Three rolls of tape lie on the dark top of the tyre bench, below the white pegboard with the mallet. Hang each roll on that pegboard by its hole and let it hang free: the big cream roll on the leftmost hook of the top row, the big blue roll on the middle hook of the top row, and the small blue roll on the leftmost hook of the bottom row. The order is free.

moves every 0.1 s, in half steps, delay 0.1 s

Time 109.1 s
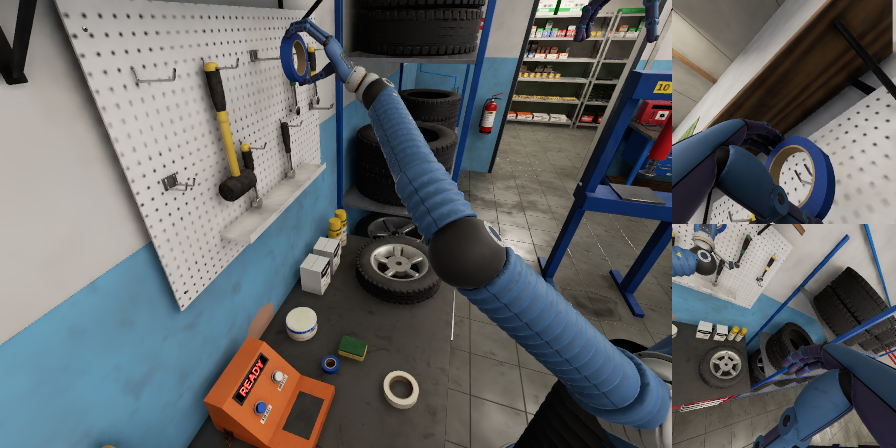C533 R643510445500600500457500590116t515473639i523611642m506611642r489611637e746540423 L469521478406508533513598513105t515518641i523398642m506399642r489401637e548579348

hold
hold
hold
hold
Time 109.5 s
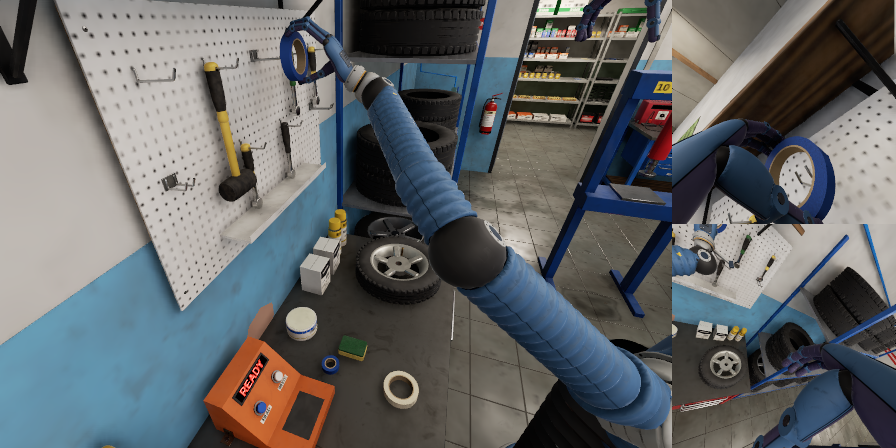C533 R644509445500600500457500590116t515473639i523611642m506611642r489611637e746540423 L469520478406508533513598514105t515518641i523398642m506399642r489401637e548579349

L492496503
L481496507
L465500513500500502500
L454502516502500502500
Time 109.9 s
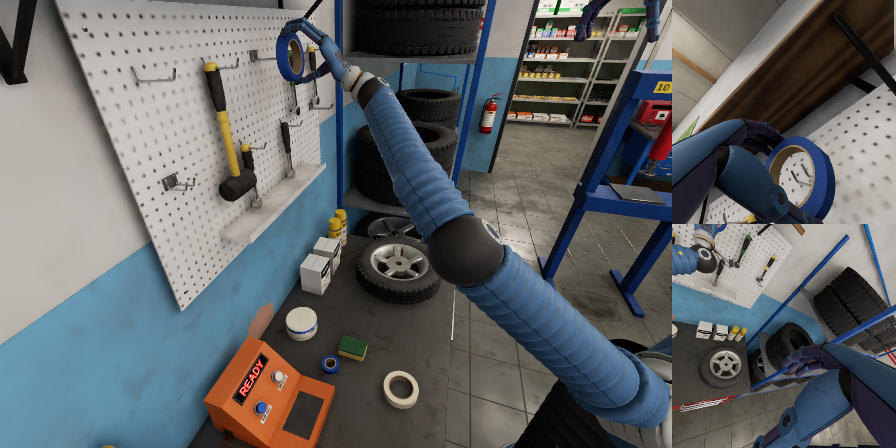C533 R644509445500600500457500590116t515473639i523611642m506611642r489611637e746540423 L466520479406508533513598514105t515518641i523398642m506399642r489401637e548579350

L452510516502502502500
L459518513
L471524508501500504500
L482526504
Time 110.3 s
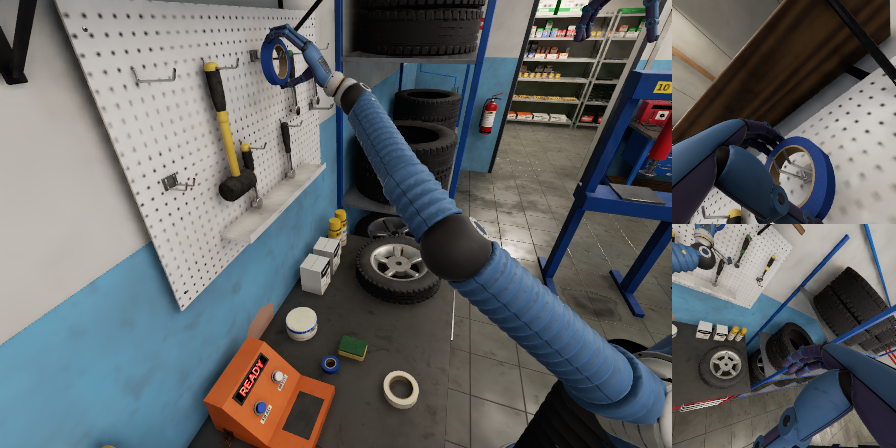C533 R644510445500600500457500590116t515473639i523611642m506611642r489611637e746540423 L455524483406506534512598514105t515518641i523398642m506399642r489401637e547583356

L492522501
L498516500502500502500t501486503m501505500
L502508500
L504502499
